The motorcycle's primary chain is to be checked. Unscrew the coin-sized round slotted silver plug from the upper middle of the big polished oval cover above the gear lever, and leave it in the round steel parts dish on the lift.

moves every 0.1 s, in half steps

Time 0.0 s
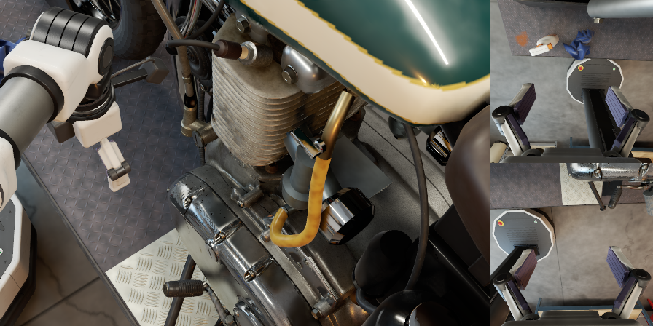C560 R465683354500600500561500420096e437604285 L375683510500600500560500420096e363552502

R495496497500500500460 L496500501
R498502500501506496460 L496494501
R499512508504514487460e498502498 L496486499
R500522512509522480475e505492503 L493474497
R501526514512528477500e505492503 L489462496
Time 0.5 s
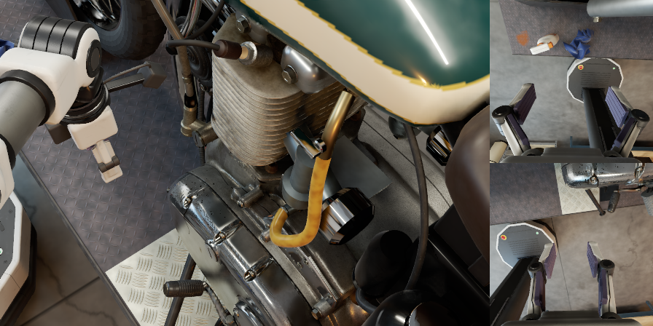C560 R466687356510599503551498414046e438604285 L375680510500600500560500420096e362549501

R502524514514530477500e500498502 L489452496
R502524514516530477500e502500502 L489444494
R504524511518528476500e500502500 L489438494
R504522509520528478500e490522492 L487438494
R503520508522528478500e486528488 L487444494
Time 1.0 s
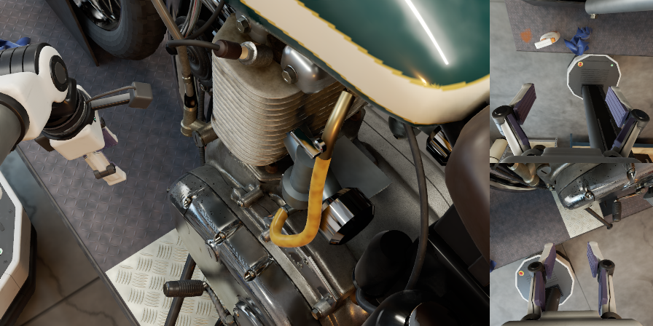C560 R468694359531594513527504404046e437605284 L372665508500600500560500420096e354537495

R503518506523528480500e490518492 L489448494
R505516503525526481500e498504498 L491460496
R506516501525526481500e493508495 L494472499
R508514497527526483500e498502498 L496484501
R507514493529526482500e493506495
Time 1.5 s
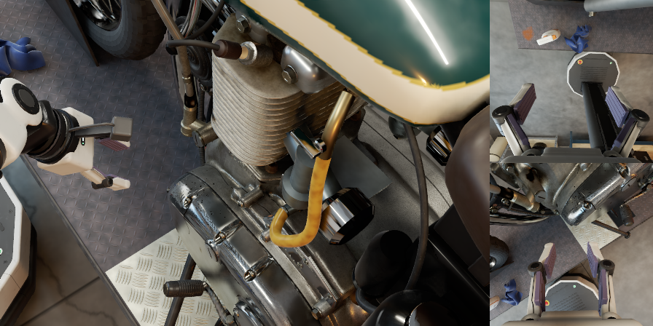C560 R470698360550583523506524403046e435609283 L371657507500600500560500420096e348530490

R508512488530524484500e493506495 L496498501
R508512486530524486500e481520485
R509508482530524486500e486512490
R510506478532522486500e484512489
R514504475532520486500e484508489
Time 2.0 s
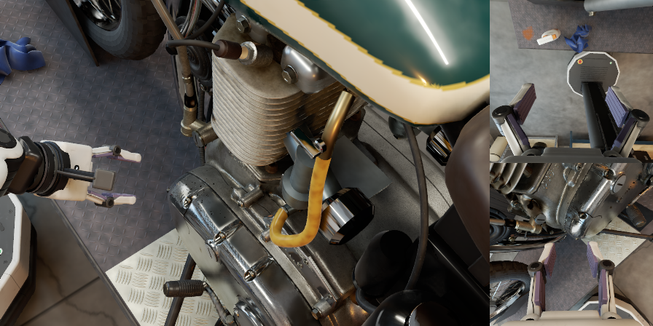C560 R473702355565569532491549413046e432611280 L371657507500600500560500420096e348529490

R513502473534520488500e477514486
R515500471534520488500e477514486
R517498469536518487500e473516485
R519496468537514489500e473514485
R517494469537512491500e470516483
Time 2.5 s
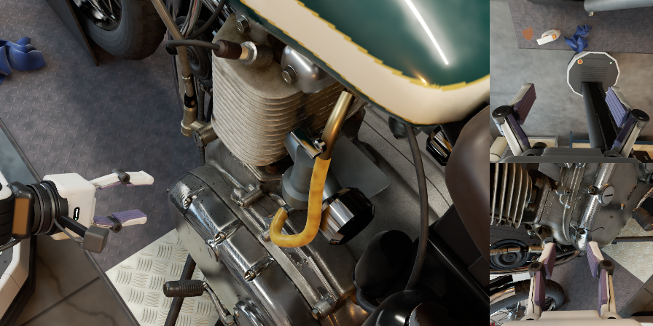C560 R478702348576550540485575435046e426615277 L371657507500600500560500420096e347530490

R518492466539510491500
R518490466539510493500
R518488466540508495500
R521488468542506494500
R525488467542504496500
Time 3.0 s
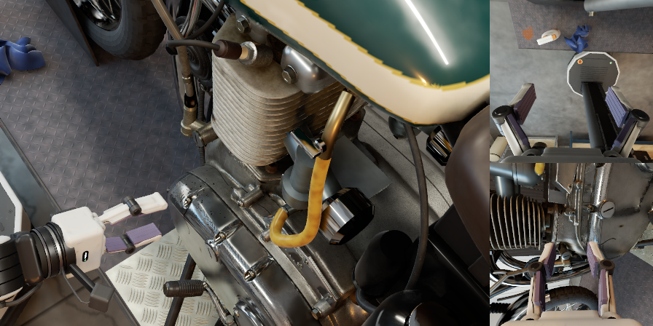C560 R484701339582530549486593466046e418619273 L371657507500600500560500420096e348530490

R527486469542502496500
R529484470542500496500
R530486472540498499500
R532488474540496499500
R535488477541496501500
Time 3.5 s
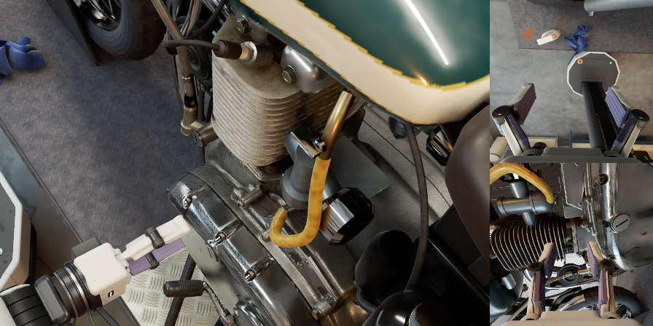C560 R492698332581509558487599501046e409630271 L371657507500600500560500420096e348530490

R529490482535496500500
R523492490527496501500
R511496496516498501500
hold
hold
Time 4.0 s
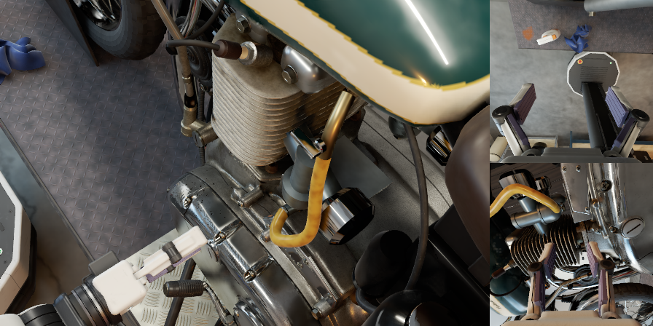C560 R497697330580500561486597518046e405639274 L371657507500600500560500420096e348530490

hold
hold
L496498501
R496494501 L494498501
hold
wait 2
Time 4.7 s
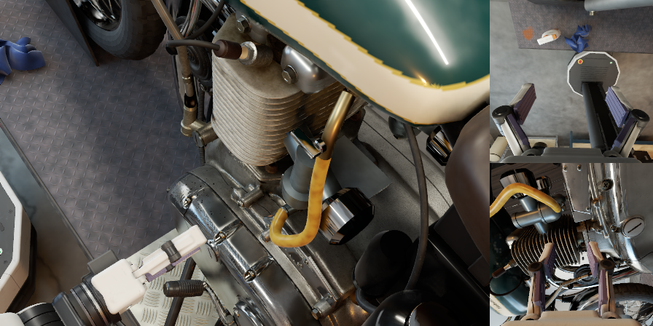C560 R497697330580500560486597518046e405638273 L371657507500600500560500420096e347529491

R496498501 L496500501
R496506501e498514500 L496508501e502510500
R496522501e498528500 L496524501e500526500
R498538498e498546502 L496540501e502542500
R498550500e493560505 L496552501e507550503
R498548500e493560505 L498550500e507550503
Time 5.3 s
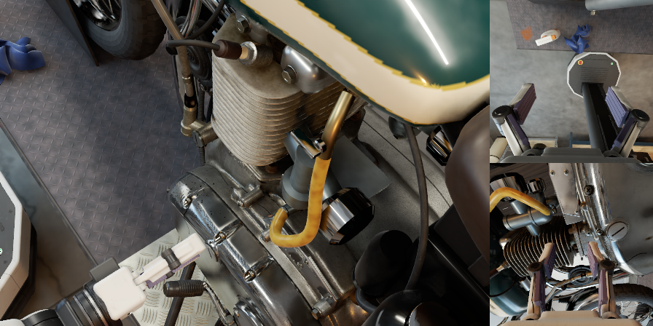C560 R496705330580500560486597518046e404647274 L371665507500600500560500420096e348537491

R498544500e494554503 L498546500e504546501
R496540501e498546502 L496542503e502544500
R496536501e502540500 L496538501e500542498
R496538501e502542500 L496540501e500542498
R498540500e500544500 L496542501e502544498
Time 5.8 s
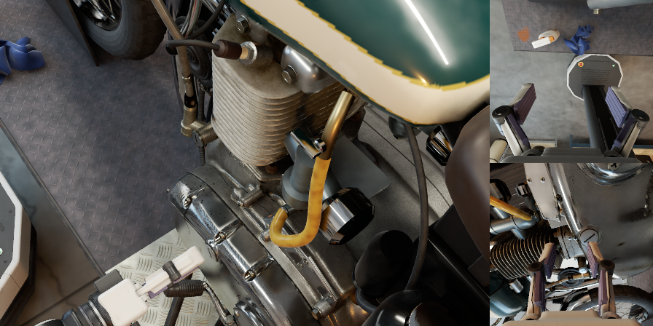C560 R496716330580500560486598518046e404659274 L371676507500600500560500420096e348548491

R498536498e504540499 L496538501e500542498
R498524500e511522496 L498526500e493532493
hold
L496502501
hold
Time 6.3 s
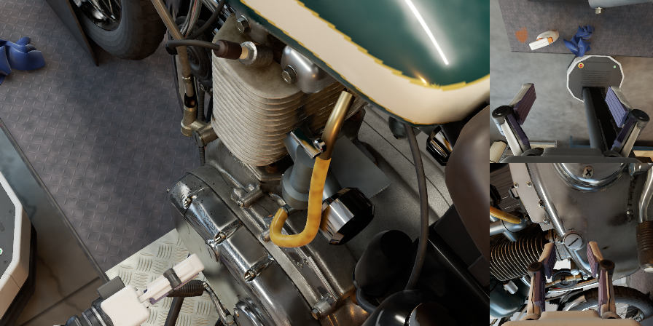C560 R496722330580500560486597518046e406663273 L371682507500600500560500420096e347554491

hold
hold
hold
R498498502
R503498506
R505500507
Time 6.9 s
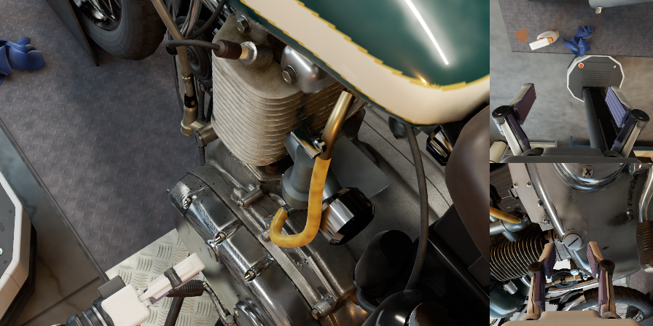C560 R497722330580500560486597518046e405664274 L371682507500600500560500420096e347554491

R505500507500500498492
R503500508
R506498509500500500500
R506498509
R505498507
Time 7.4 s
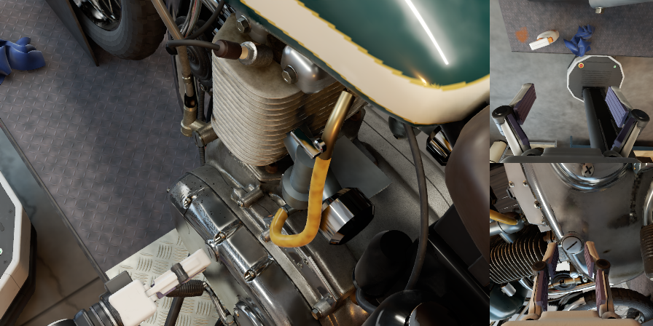C560 R499722332580500560487598518038e405667275 L371682507500600500560500420096e347554491

R505498507
R505498507
R503498508
R503498506
R503498504
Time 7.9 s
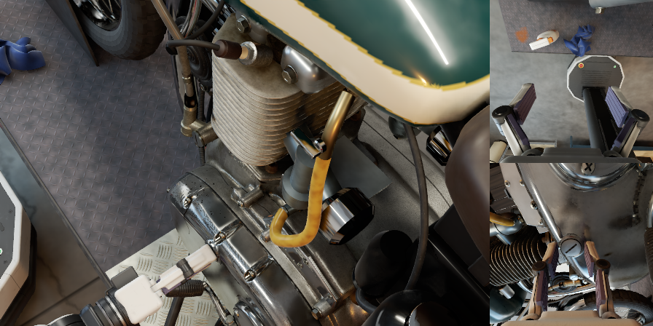C560 R501722334580500560487598518038e405669276 L371682507500600500560500420096e347554491

R503498504
hold
R500496502
R500496502
R498496500
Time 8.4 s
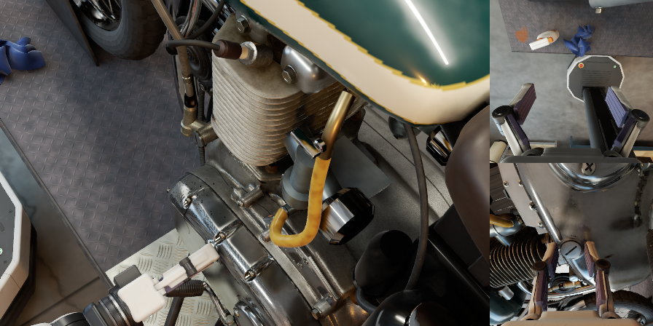C560 R502722335580500560486598518038e405670277 L371682507500600500560500420096e347554491

hold
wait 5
R500498502
R503498504500500500480
hold
R503496504
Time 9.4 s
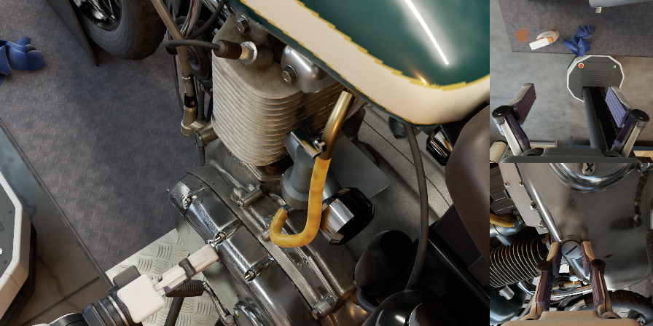C560 R501722334580500560487598518028e405670277 L370682507500600500560500420096e347554491

hold
hold
hold
hold
R505498505464500472500
R505498505429500446500
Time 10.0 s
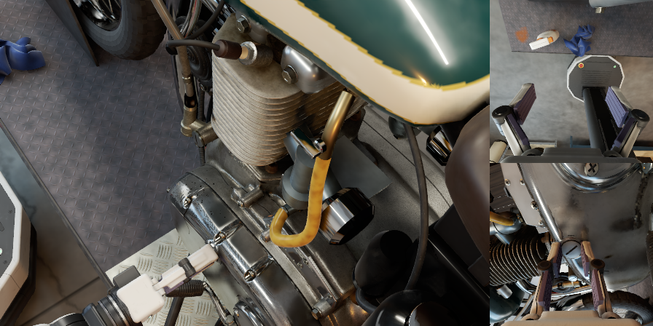C560 R501722334580500561492599510028e405670277 L370682507500600500560500420096e347554491

R505498505410500431500
R505498507408500431500
R505500507408502431500
R505500505408500431500
R505500505410500431500
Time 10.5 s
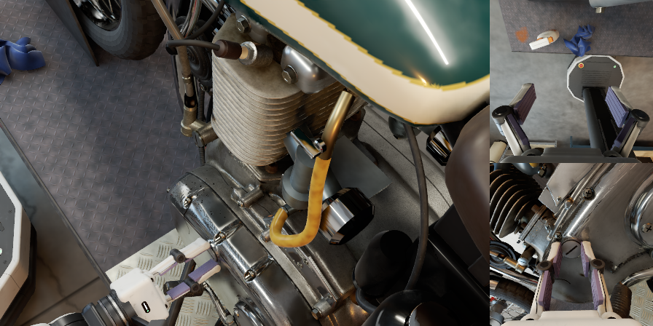C560 R501722334580499560546565440028e405670277 L370682507500600500560500420096e347554491

R505500505408500431500
R505502505409502433500
R505502505408502431500
R505502503409502433500
R505502503409502433500
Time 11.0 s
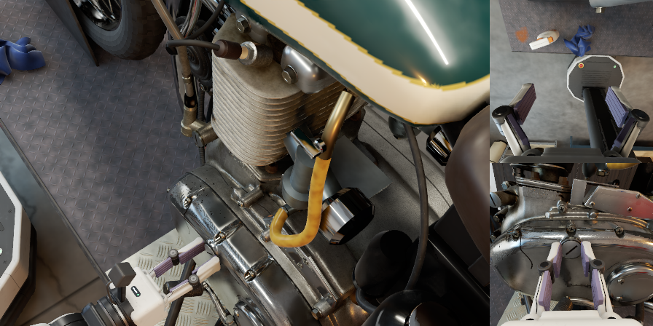C560 R501722335580499561558471424028e405670277 L370682507500600500560500420096e348554491

R505502503409502433500
R504502501408502431500
R504502501408502431500
R504500501410502431500
R504500499408502431500
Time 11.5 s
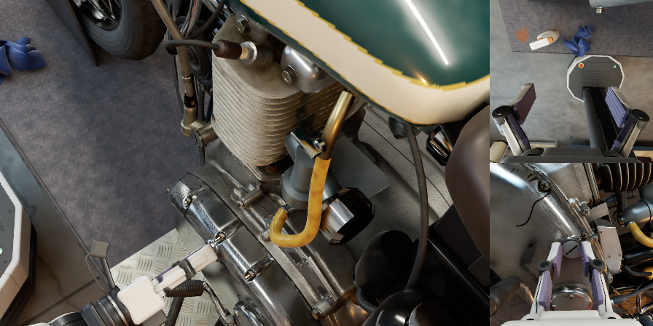C560 R501722335579500561516404478028e405670277 L370682508500600500560500420096e348554491

R504500499408502431500
R504500499410502431500
R504498499410502429500
R504498499408502429500
R504498499410502431500
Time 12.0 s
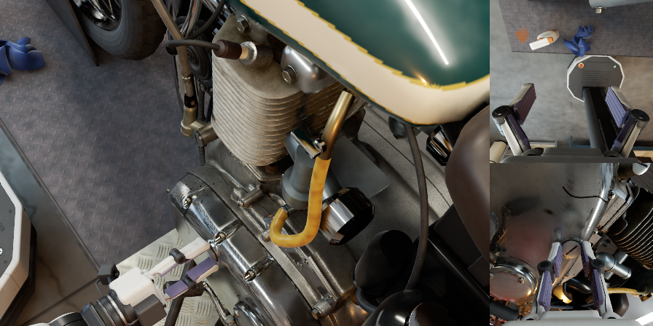C560 R501723335579500561460425553028e405670277 L371682508500600500560500420096e347554490

R502496500410502431500
R502496500417500436500
R502496500447500457500
hold
R502496500495500495500
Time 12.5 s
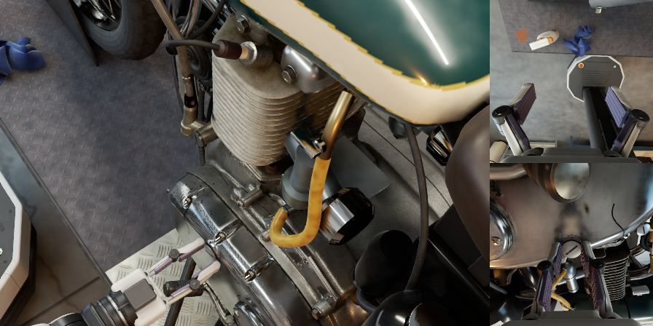C560 R501723335580500561440485579028e405670277 L371682507500600500560500420096e347554491

hold
hold
R498498500
hold
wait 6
R498498500500500500510
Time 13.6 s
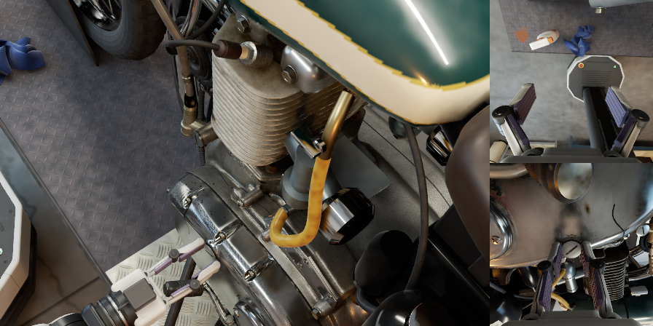C560 R501723335580500561440486579028e405670277 L371682507500600500560500420096e347554491

hold
hold
hold
R496496501509500504500
R498494500540500529500
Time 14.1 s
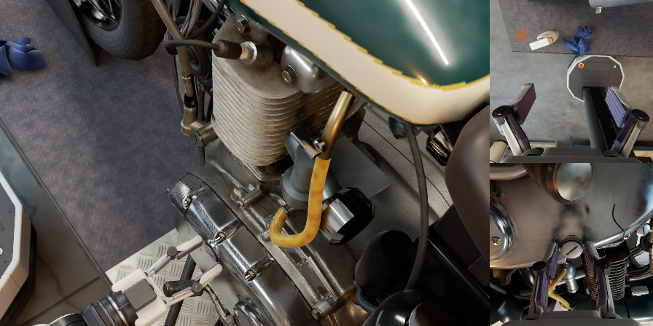C560 R501723335579500561440484578038e405670277 L371682507500600500560500420096e347554491

R500494500571500554500
R500496500587500567500
R498498500592500571500
R498498500594500570500
R498496500594500570500
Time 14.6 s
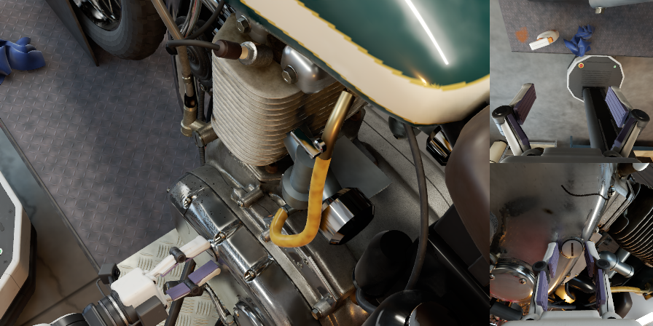C560 R501723335580500561471412538038e405670277 L371682507500600500560500420096e347554491

R498496500592500571500
R498496500592500571500
R498498500592500571500
R496498501592500569500
R496498499592500571500
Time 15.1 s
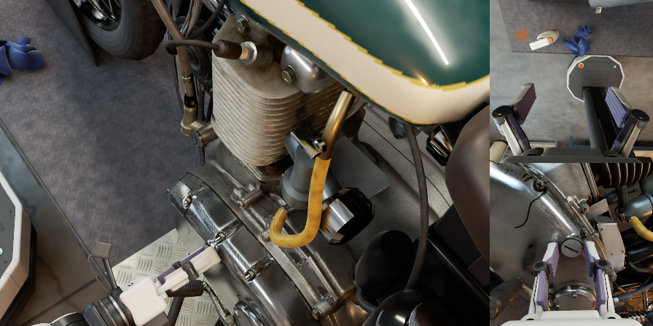C560 R501723335580500560531414459038e405670277 L371682507500600500560500420096e347554491

R498496500592500569500
R498496500592500571500
R498498500592500569500
R496498501592500569500
R498496500592500571500
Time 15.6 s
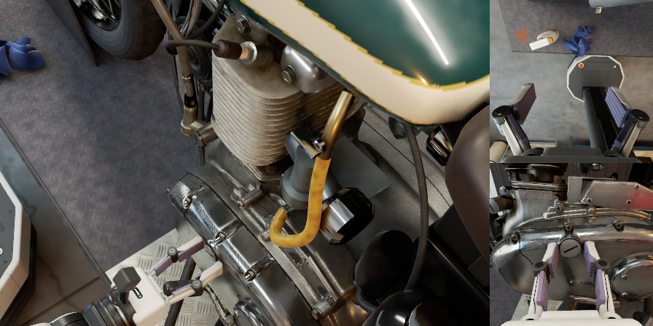C560 R501723335580500560560500420038e405670277 L371682507500600500560500420096e347554491

R498496500592498571500
R498496500592500569500
R496498501592500569500
R496498501594500570500
R498496500594500568500
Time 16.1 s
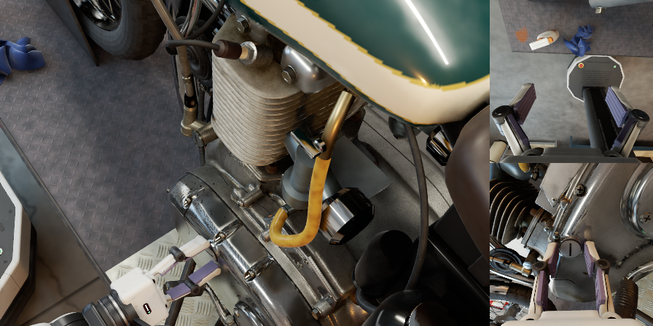C560 R501723335580500560531586459038e405670277 L371682507500600500560500420096e347554491

R500496502592500569500
R500498502592500571500
R500498502585500564500
R500496502554500539500
hold
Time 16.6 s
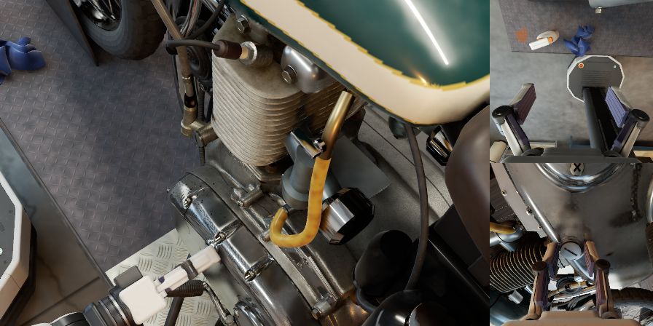C560 R502723334580500560479594528038e405670277 L371682507500600500560500420096e347554491

hold
hold
R499496504500498498480
hold
hold
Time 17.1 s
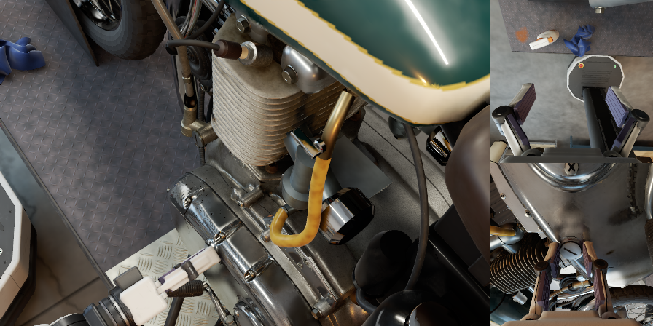C560 R502723334580500560478593529029e405670277 L371682507500600500560500420096e347554491

hold
R501496506491500494500
R501496506460500469500
R501496506427500444500
R501498506410500431500
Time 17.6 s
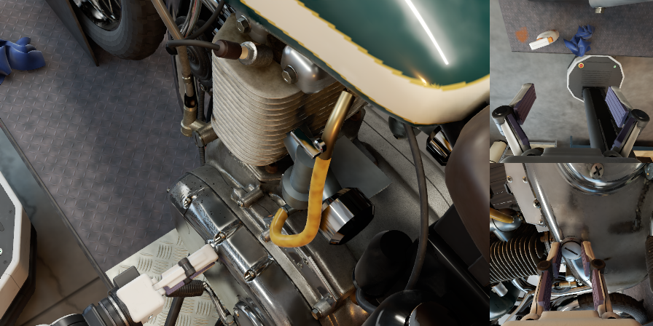C560 R502722334580500560497600504029e405670277 L370682507500600500560500420096e347554491

R501498506406500430500
R501500506404500428500
R501500506404500428500
R501502506406500430500
R501502506404500430500
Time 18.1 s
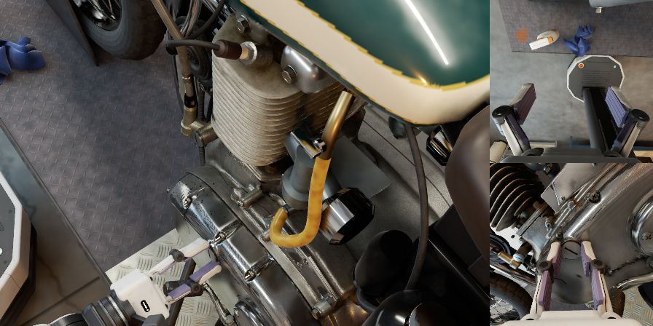C560 R501722334580499561551556434029e405670277 L370682507500600500560500420096e347554491

R501502504404502430500
R503504504404502430500
R503504504404502430500
R502504502406502430500
R504504501404502428500
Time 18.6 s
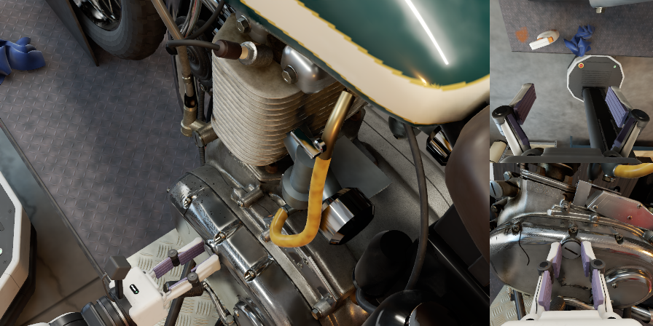C560 R501722335579499561555458428028e405670277 L370682508500600500561500420096e348554491

R504504501404502428500
R504502499406502430500
R504502499406502430500
R506502499406502428500
R506500497406502428500
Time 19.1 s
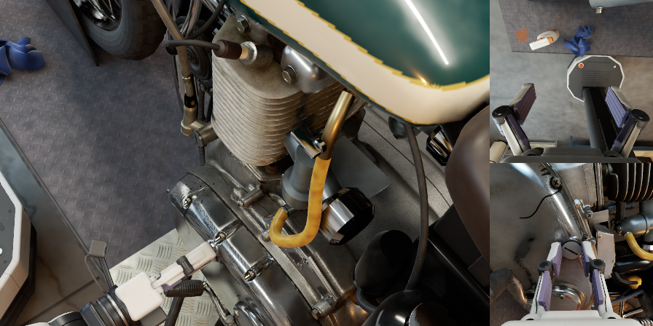C560 R501722335579500561506401492028e405670277 L370682508500600500560500420096e347554490

R506500497408502427500
R506498497408502427500
R504498497406502428500
R504496497405502426500
R504496497408500427500
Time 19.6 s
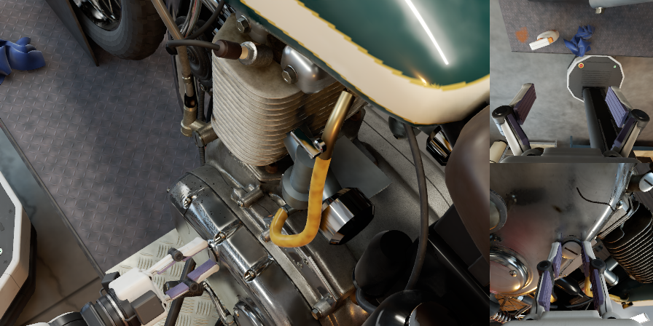C560 R501723335580501561452440564028e405670276 L371682508500600500560500420096e347554490

R504494497415500432500
R502494498445500457500
R502494500478500482500
hold
hold
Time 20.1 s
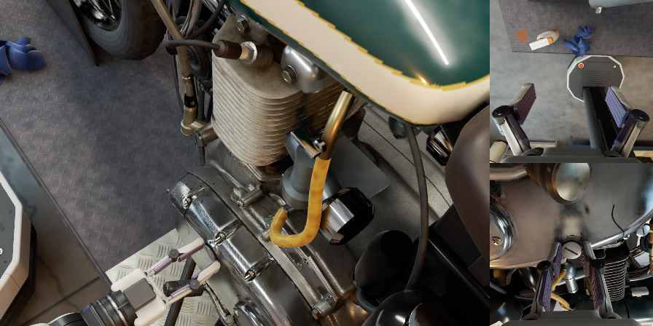C560 R501723335580501560440486579028e405670276 L371682507500600500560500420096e347554491

R498498500500500500500
hold
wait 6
R498498500500500500510
hold
hold
